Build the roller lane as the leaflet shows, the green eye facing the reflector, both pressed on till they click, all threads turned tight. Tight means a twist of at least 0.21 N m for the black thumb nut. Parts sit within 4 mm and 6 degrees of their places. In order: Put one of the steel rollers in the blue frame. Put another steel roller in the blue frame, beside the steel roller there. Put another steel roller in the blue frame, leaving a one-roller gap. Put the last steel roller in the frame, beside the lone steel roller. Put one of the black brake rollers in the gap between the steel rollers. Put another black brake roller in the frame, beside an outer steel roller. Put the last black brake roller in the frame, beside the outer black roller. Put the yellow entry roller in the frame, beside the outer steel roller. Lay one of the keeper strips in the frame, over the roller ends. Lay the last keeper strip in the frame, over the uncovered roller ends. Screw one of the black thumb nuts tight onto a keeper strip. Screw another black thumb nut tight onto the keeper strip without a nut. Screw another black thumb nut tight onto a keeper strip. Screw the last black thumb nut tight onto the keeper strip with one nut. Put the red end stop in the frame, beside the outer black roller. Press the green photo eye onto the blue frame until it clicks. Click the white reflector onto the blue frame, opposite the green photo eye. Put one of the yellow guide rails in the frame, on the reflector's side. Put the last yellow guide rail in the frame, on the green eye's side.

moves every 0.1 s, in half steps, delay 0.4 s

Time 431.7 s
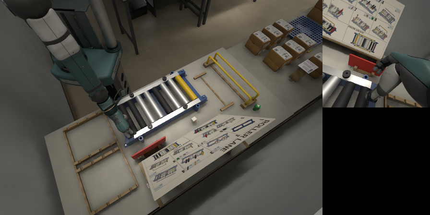C564 R457688313530595505533494406058t509499622i521572625m504573625e416555351

hold
hold
hold
hold
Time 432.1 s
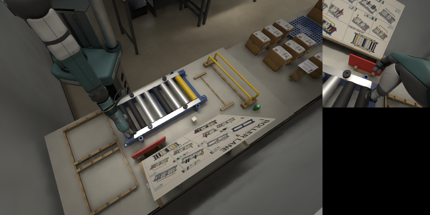C564 R457688314530595505533494406058t509499622i521572625m504573625e417555351

Ri500503501m500501500
Rt502497501i500512502m500507501
Rt504493501i500524501m500519502
Rt506490501i500525499m500527501
Rt505492500i500520497m500525499
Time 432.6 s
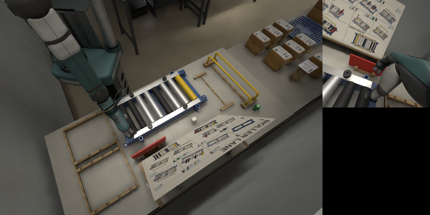C564 R458688314530595505533494406059t509499622i521573626m504573625e417555351

Rm500515498
hold
hold
R519504479497494503500t500505501i500498500m500498499
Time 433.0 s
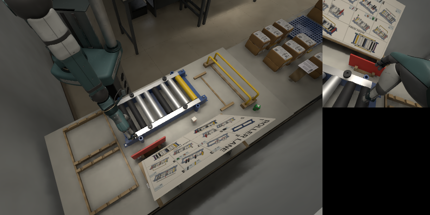C564 R458688314530595505533494406096t514489623i521602626m504600627e417555351

R541508459497488507500t500516502i500489501m500488500
R564512436493484512500t500516501i500490500m500488500
R574514424491480514500t500512500i500492499m500488500
R569518430493482512500t500510500i500493499m500488500
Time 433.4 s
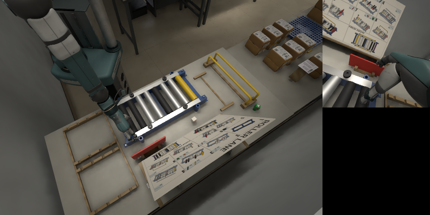C564 R459689313530595505535494406096t515489623i521602625m504605625e417555351

R555520444494486511500t500512500i500489500m500488500
R532522467496492505500t500513500i500489500m500488500
R513520487t500510500i500489500m500488500
R501514498t500509500i500488500m500488500
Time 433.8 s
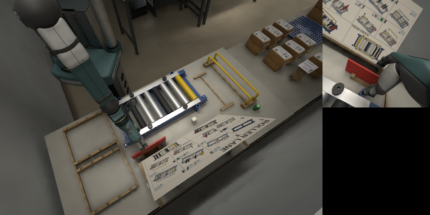C564 R474693297519598503548494412064t515509625i521588625m504587625e423562346

Rt500501500i500494500m500496500
Rt500511498i500492499m500496499
Rt500503500i500495500m500496500
Rt500503500
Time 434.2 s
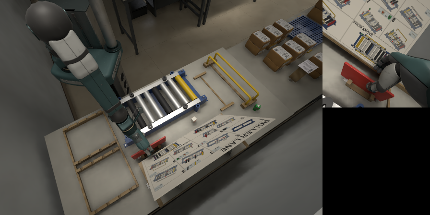C564 R477696294518598503550493414039t515520625i521575626m504574625e426566343

Rt501513497i500490498m500495499
R498498499t500501500i500499500m500499500
Ri500502500
hold
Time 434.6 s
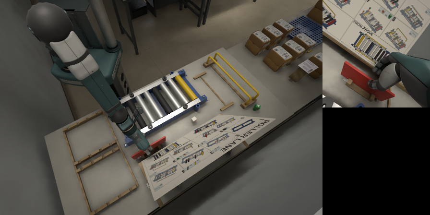C564 R477696294518598502550493414027t515526624i521568626m504569625e426566342

hold
R501520498499498502500
R503536497t500499500
R504540498
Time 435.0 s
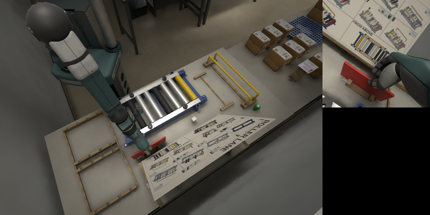C564 R476696294518598502550493414024t515528624i521566625m504567625e426566342

R501530498
R500516500
hold
hold
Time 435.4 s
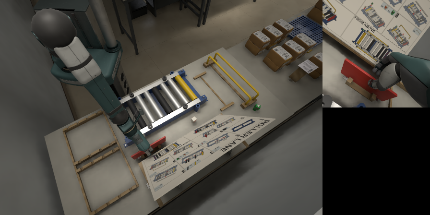C564 R477702294517599502551493414026t515527624i521567625m504567625e429570340

hold
Rt500505500i500496500m500495500
hold
Ri500496500m500495500
Rt500504500i500496500m500495500
Rt500504500i500496500m500495500
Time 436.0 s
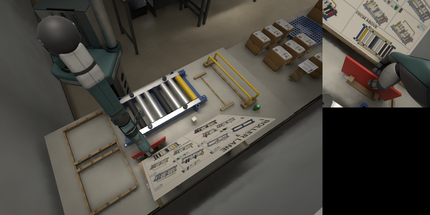C564 R477704294517598502551493414025t515527624i521567625m504567625e429572339

Rt500504500i500496500m500495500
Rt500504500i500496500m500495500
Rt500504500i500496500m500495500
Rt499500500i500495500m500499500
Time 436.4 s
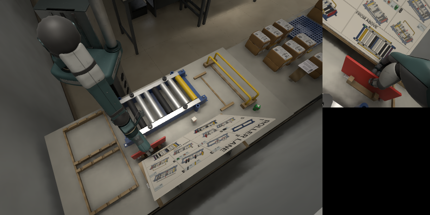C564 R477704294517598502551493414013t515532624i521561625m504560625e429572339

Rt500499500i500495500
Rt500505499i500498499m500498499
Rt501513496i500495497m500495498
Rt502520493i499491496m500493497
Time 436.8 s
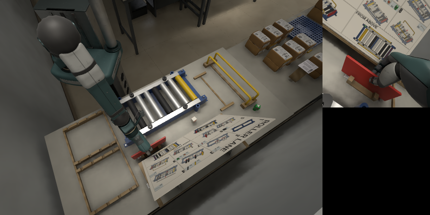C564 R477704294517598502551493414006t515535625i521557625m504556626e429572339

Rt502521492i499489495m500492496
hold
hold
Rt503519493
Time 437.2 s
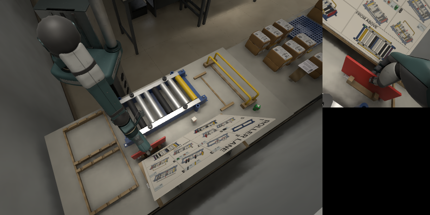C564 R477704294517598502551493414004t515536624i521555625m504555625e429572339

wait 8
R500484500
R499466502
R502444507500500500500
R509430515500496500500
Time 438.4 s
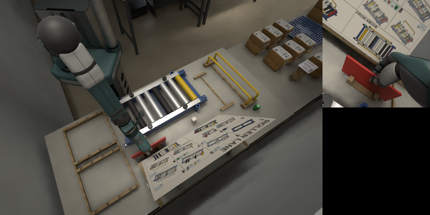C564 R477704294517598502551493414003t515537624i521555625m503555625e430572339

R521434540500490500500
R531446569500484500500
R535456587502482501500
R533460593502480501500
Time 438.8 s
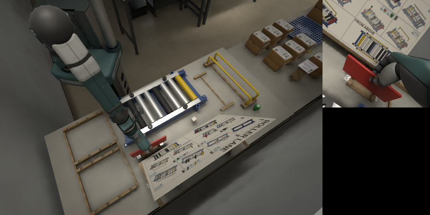C564 R478694295517598502552493415003t516537624i521555625m503554625e426565344

R526462595500480500500
R518460599500480500500
R509458600501480498500
R502458599501482498500
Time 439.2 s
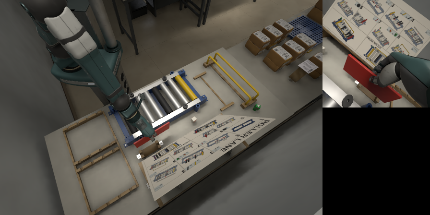C564 R485683313516599505563493423003t516537624i521555625m503554625e424556355

R494462590502484501500
R489470574502486501500
R492482545
hold
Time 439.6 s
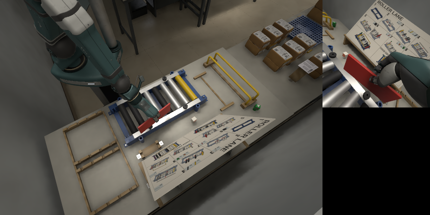C564 R486675331516598506572493431003t516537624i521555625m503554625e418549367

hold
hold
R502498501
hold
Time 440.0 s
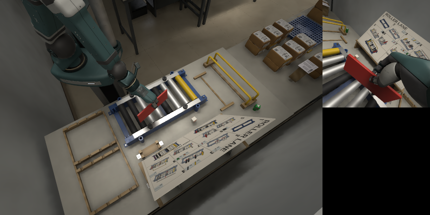C564 R484671341515598508576493436002t516537624i521555625m503554625e413545373

R502498501500500500500 B498500498
B495500492
B489500484
B482500476
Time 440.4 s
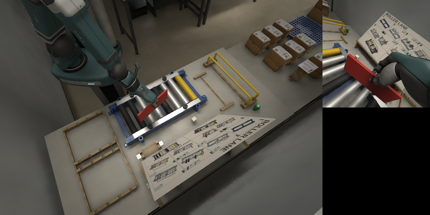C564 R484671341515598508576494436002t516537624i521555625m503554625e414545373

R497498500 B476500470
B471501464
B467501456
B462501450
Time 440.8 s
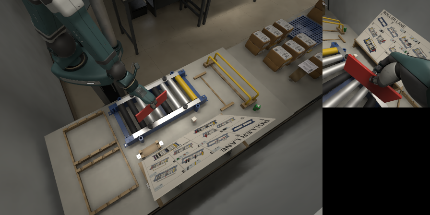C564 R481671339516598508572494431002t516537624i521555625m503554625e412545376

R500500500 B458501443
B455502435
B452502428
B449502424
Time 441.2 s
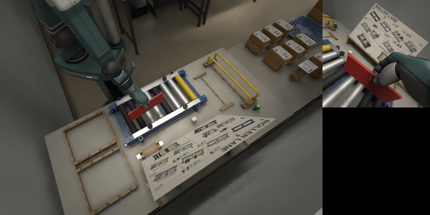C564 R473671339517598505562494422002t516537624i521555625m503554625e411545386

R498498499 B447503421
B446503417
B446503416
B446503416
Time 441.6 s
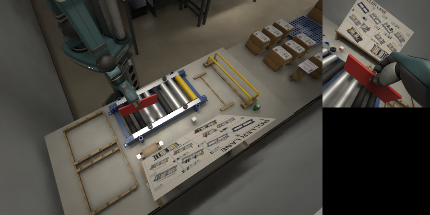C564 R462671342517598501544494410002t516537624i521555625m503554625e411545401

R500500500 B447504415
B449504418
B451503422
B454503429
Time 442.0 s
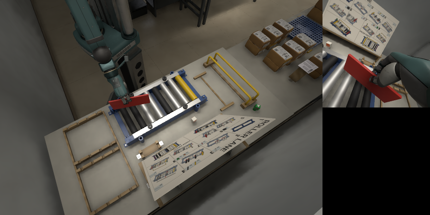C564 R451671348517598497521494402002t516537624i521555625m503554625e415545417

B457503432
B461503438
B465502446
B470502455
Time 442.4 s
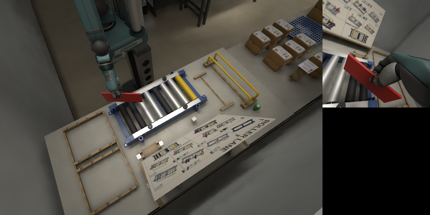C564 R441671356516599493498493400002t516537624i521555625m503554625e422545431

R502500499 B476501463
B481501472
B487501481
B493501489
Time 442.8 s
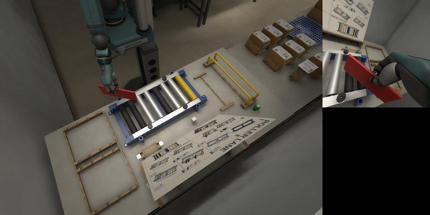C564 R435671362514599491482493402002t516537624i521555625m503554625e429545440

R500498500 B496501498
B492501509
B482500522
R505498502 B471500539
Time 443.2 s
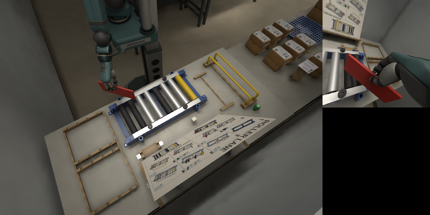C564 R434671365514598490476493403002t516537624i521555625m503554625e432546443

R507498501 B461499553
R504498500 B453497566
B447496575
R503498503 B442495580
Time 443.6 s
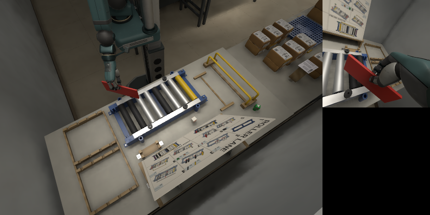C564 R446671367515598491481494402002t516537624i521555625m503554625e440545444

B438495583
B436494585
B437494584
B439494580
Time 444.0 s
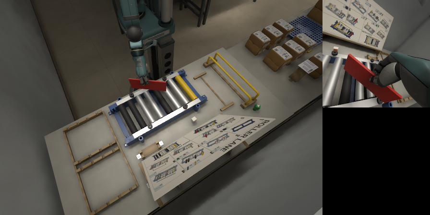C564 R487671377516598494500494400002t516537624i521555625m503554625e467545452

B443495573
B448496564
B455496555
B463497545
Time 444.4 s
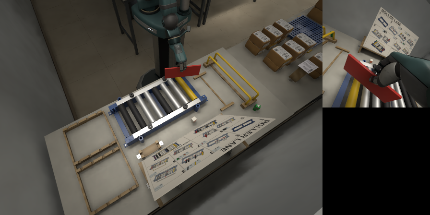C564 R535671401517598498523494403002t516537624i521555625m503554625e496545469

B473498532
R497500497 B484498517
B494498508
R497500497 B503498506
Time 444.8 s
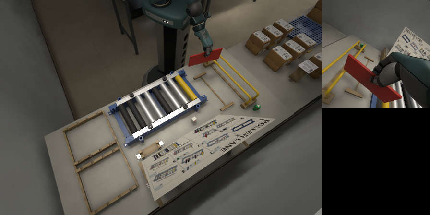C564 R565671425517598501540494409002t516537624i521555625m503554625e515545485

B511499514
B518499526
B524499538
B530500548
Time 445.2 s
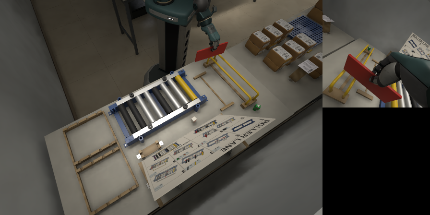C564 R569671430517598501543493410002t516537624i521555625m503554625e519546488

R502498501 B536501559
B542502567
B547502572
B552503578
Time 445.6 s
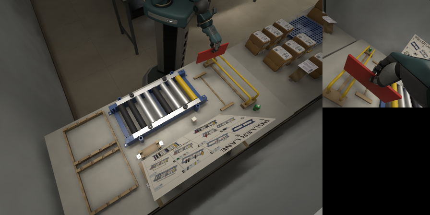C564 R572671427517598502549493413002t516537624i521555625m503554625e517545481

R500500500500498500500 B555504584
R502500501 B558505589
B560506590
B562506590
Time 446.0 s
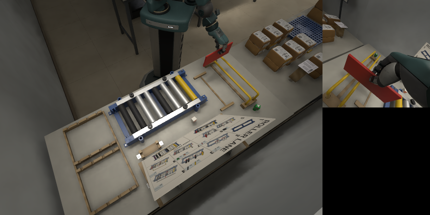C564 R581671424517598506564494424002t516537624i521555625m503554625e517545467

B563506589
B562506587
B561506586
B559506582
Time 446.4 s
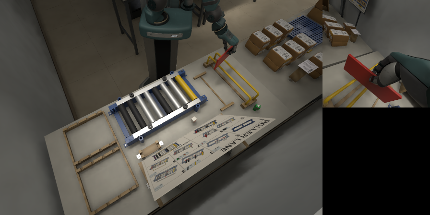C564 R594671423514599509582493443002t516537624i521555625m503554625e521545449

B556506577
B552505571
B548505563
B544504556
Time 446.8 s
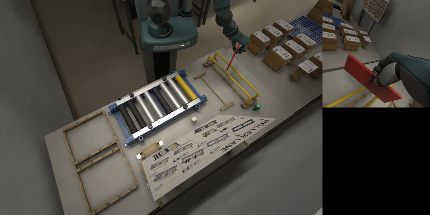C564 R606671425512599513593493465002t516537624i521555625m503554625e529545432

B539503549
B532503541
B526503533
R498498501 B519502524
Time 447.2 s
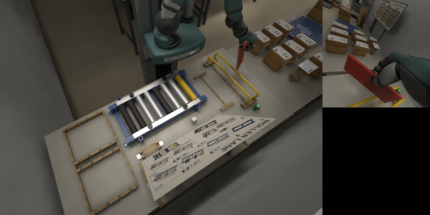C564 R616671428509599515599494484002t516537624i521555625m503554625e539545420

B512502513
R499498496500502500500 B505502506
hold
hold
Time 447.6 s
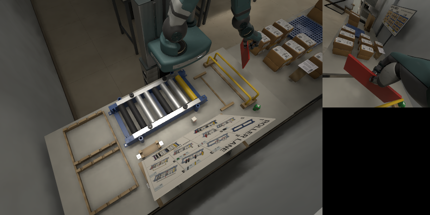C564 R621671430507599515600494495002t516537624i521555625m503554625e545545414

R500500500
hold
hold
hold
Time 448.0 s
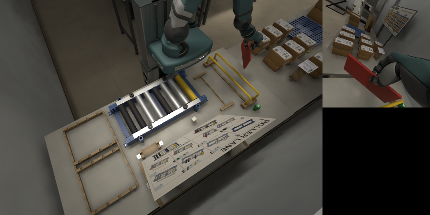C564 R622671429507599516600494495002t516537624i521555625m503554625e546545413

hold
hold
R489488474500506500500 B500500500
R479476448500512500500
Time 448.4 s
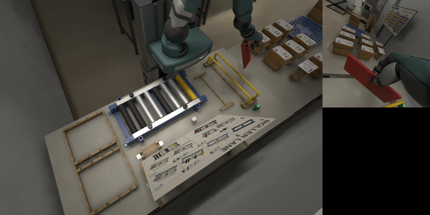C564 R622671430507598516600494495002t516537624i521555625m503554625e546545413

R465464422500520500500
R461458409500524500500
R469452400498526500500
R481448396498528500500
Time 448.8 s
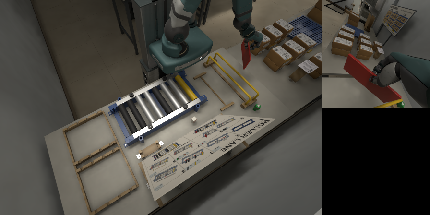C564 R620669425508599515599494491002t516537624i521555625m503554625e542544411

R482450391499530502500
R477456390499530502500
R470462388498530500500
R464466387498532500500
